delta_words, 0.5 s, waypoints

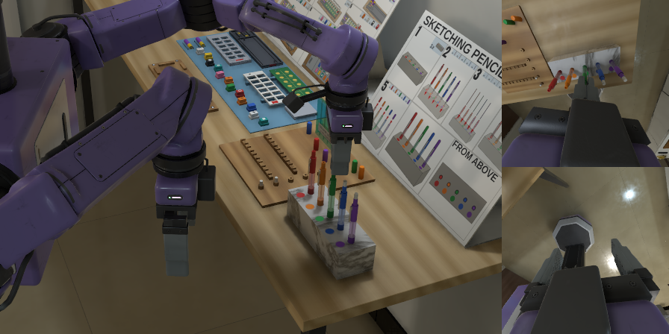R -79 708 866, 0 100 0, -2 0 -100, 94. L 165 789 1173, 1 100 0, 1 0 -100, 5. Base. Camera 953, 1 56 83, 100 -2 0

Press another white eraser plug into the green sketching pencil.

R left 1 L down 2 close 5 B500500500
